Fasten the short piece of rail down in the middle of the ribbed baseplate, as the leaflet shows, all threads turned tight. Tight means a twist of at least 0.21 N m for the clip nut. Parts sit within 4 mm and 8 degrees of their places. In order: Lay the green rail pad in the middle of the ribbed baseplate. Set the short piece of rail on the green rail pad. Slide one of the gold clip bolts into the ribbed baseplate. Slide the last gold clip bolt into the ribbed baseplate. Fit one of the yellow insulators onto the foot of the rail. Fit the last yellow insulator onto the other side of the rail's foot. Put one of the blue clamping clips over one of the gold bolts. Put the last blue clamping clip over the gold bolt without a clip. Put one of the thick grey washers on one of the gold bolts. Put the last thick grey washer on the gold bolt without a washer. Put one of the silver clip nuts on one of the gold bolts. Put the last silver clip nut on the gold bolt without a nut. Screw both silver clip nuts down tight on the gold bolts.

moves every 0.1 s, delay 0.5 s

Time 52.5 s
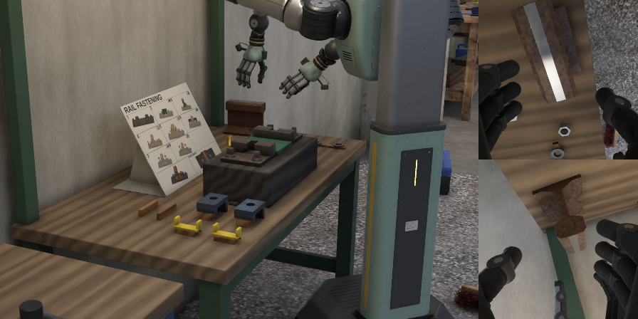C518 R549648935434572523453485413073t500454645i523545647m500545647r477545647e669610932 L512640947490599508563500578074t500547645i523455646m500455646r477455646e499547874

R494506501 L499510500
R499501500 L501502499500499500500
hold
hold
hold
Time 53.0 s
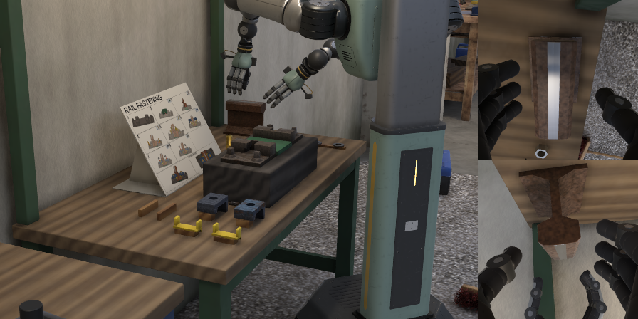C518 R535656937433570526463499407073t500454645i523545647m500545647r477545647e659611931 L502649951487599505539500592074t500547645i523455646m500455646r477455646e501554878

hold
R502499500 L502499500
R503499500
L502498499
L502498499
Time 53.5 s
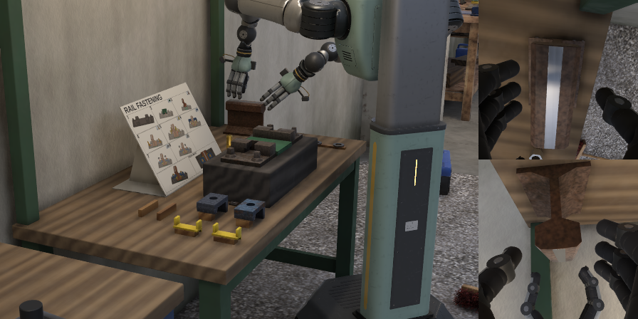C518 R534657938433569527463500407073t500454645i523545647m500545647r477545647e659611931 L501651951487599505537500593074t500547645i523455646m500455646r477455646e501554878

hold
hold
R494505501 L499508497
R487511504 L496517496500499500500
R484514505 L495521497
R484515505501501500500 L496521498
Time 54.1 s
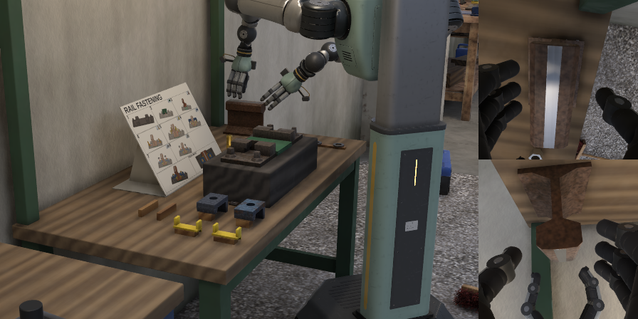C518 R534657938433569527463500407073t500454645i523545647m500545647r477545647e659611931 L502650951487599505537500593074t500547645i523455646m500455646r477455646e502554878

R485514505 L498520499
R488513505500500500500 L499519500
R489513505 L500518500
R489512504t500501500i500498500m500498500r500498500 L500516500t500498500i500502500m500502500r500502500
R491509503t500505500i500495500m500495500r500495500 L499511500t500494500i500506500m500506500r500506500
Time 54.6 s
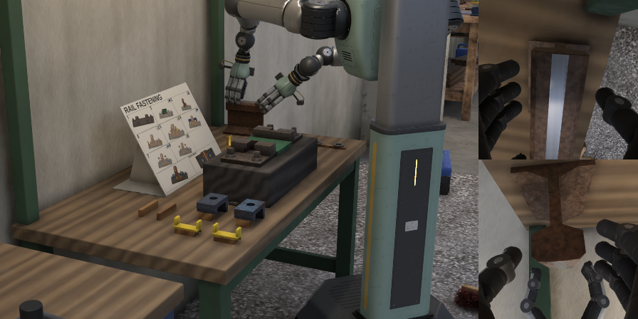C518 R527663940433569527462500407073t500454645i523545647m500545647r477545647e653612929 L500659950487599504536501593074t500547645i523455646m500455646r477455646e501559879

R495505501t500508500i500491500m500491500r500491500 L500507499t500491500i500509500m500509500r500509500
R499501500t500511500i500489500m500489500r500489500 Lt500489500i500511500m500511500r500511500
Rt500511500i500488500m500488500r500488500 Lt500488500i500512500m500512500r500512500
Rt500512500i500488500m500488500r500488500 Lt500488500i500512500m500512500r500512500
R501499500t500512500i500488500m500488500r500501500 L501499499t500488500i500512500m500512500r500512500
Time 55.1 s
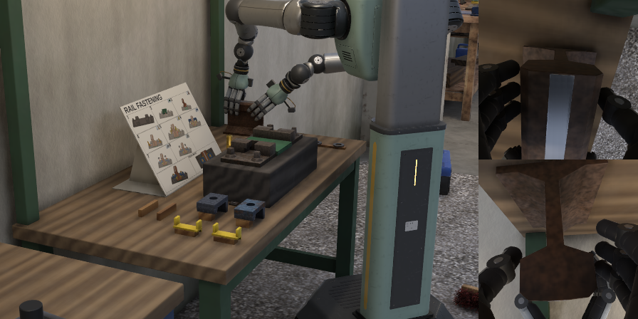C518 R521670943433570527462500407071t500455645i523543647m500543647r477543647e646612926 L499669950487599504536500593071t500546645i523457646m500457646r477457646e503565880

Rt500503500i500492500m500492500r500499500 Lt500495500i500512500m500511500r500511500
Rt500509497i500498499m500498499r500492498 Lt500494498i500501499m500501499r500501499
Rt500518494i500495498m500495498r500483497 Lt500484495i500505498m500503498r500503498
Rt500526490i500491496m500491496r500478495 Lt500473490i500510496m500507497r500507497
Rt500523491 Li500511496m500509497
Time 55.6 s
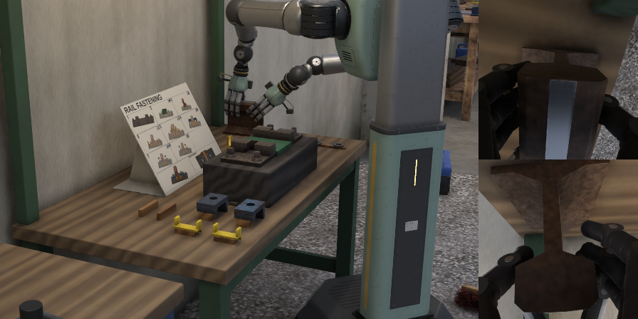C518 R520671943433570527463500407042t500468645i523527647m500527647r477534647e646612925 L499670950487599505536500593041t500532645i523473647m500473646r477473646e503565880

Rt500524491i500491497m500490497r500473493 Lt500474491i500516496m500513497r500511498
Rt500521493i500495499r500471493 Li500516496m500513497r500512497
Rt500521493
Rr500471493
Lt500476491m500510498r500510498
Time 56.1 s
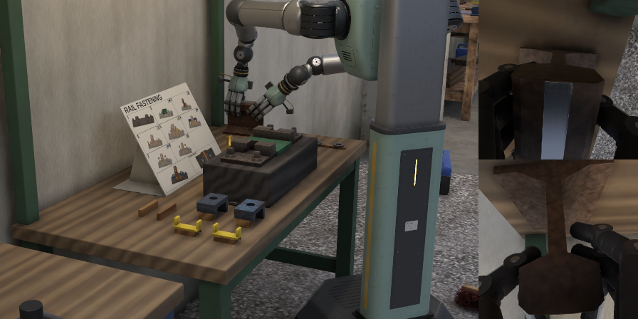C518 R520671944433569526463500407026t500476643i523517643m500519644r477536647e646612926 L499670951487599504536500593029t500524643i523475645m500478645r477479645e503566881

hold
R501496497 L500495497
R501491497 L500489497
R501484497 L500482497
R502472497 L502471497t500475490i500513496r500510497
R505460499t500523491m500492498r500476495 L505458498502499502500
R514450501502497502500e509481514 L512447498502495502500e502473500
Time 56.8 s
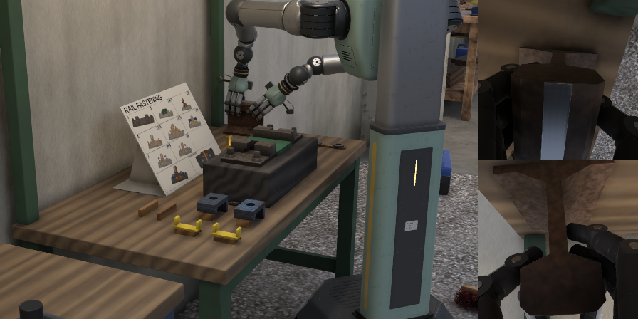C518 R520671944433569526464499407026t500476643i523515643m500519644r477536647e646612926 L499670951488599504536500593027t500525643i523477645m500479645r477480645e503566880

R524443502501492501500 L520437495501491501500e505473503
R529445505501490501500 L526443494500488501500e509474506
R531452506501488501500 L529451493500486501500e513469507
R533461506500487501500 L531460491500485501500e515473509
R532461506500486501500 L531462491500485501500e516476509
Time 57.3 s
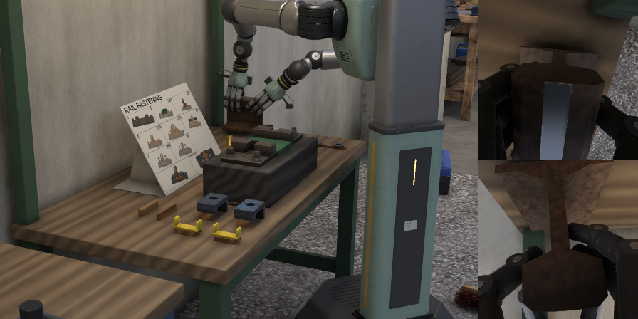C518 R521662943433570524467500406029t500477643i523516644m500523646r477537647e649609929 L499661950487599505533500594029t500525643i523477646m500479646r477479645e500559878

R533462506501486501500 L534463491500484500500e521472511
R534462506501486501500 L535464490500484500500e523470510
R534463506501486501500 L537464490500484500500e523473509
R534462507501486501500 L537463491500484501500e525474509
R532463506500486501500 L537464491500485500500e527473508
